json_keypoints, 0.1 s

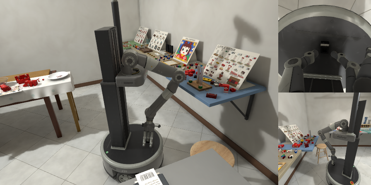R 161 12 316, -11 -1 -99, 7 -100 0, 40, tips 0 -33 176, 30 125 157, 0 31 178, -30 124 157. Base. Camera 382 -1233 1427, -19 87 -45, 98 18 -7
{"arm": {"points": [173.9, 13.0, 435.3, 158.5, 41.9, 315.9, 162.9, -18.4, 316.1], "thumb": [0.0, -32.8, 175.7], "index": [30.3, 124.9, 156.6], "middle": [0.0, 30.9, 178.2], "ring": [-30.3, 124.5, 157.2]}, "base": [0.0, 0.0, 0.000]}

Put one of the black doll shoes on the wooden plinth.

{"arm": {"points": [173.6, 13.0, 419.2, 158.6, 42.0, 299.9, 162.8, -18.4, 300.0], "thumb": [0.0, -32.2, 175.5], "index": [30.3, 124.6, 156.9], "middle": [0.0, 31.0, 178.2], "ring": [-30.3, 124.0, 158.1]}}
